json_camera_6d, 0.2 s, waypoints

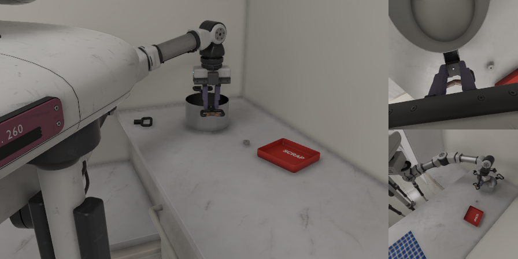R 53 -79 1216, 0 92 40, 100 -3 8, 23. Base. Camera 518, 0 -92 -40
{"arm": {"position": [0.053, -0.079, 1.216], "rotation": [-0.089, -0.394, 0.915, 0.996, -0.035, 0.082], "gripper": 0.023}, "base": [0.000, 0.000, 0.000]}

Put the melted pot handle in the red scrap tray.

{"arm": {"position": [0.054, -0.093, 1.210], "rotation": [-0.098, -0.386, 0.917, 0.995, -0.043, 0.088], "gripper": 0.014}, "base": [0.000, 0.000, 0.000]}
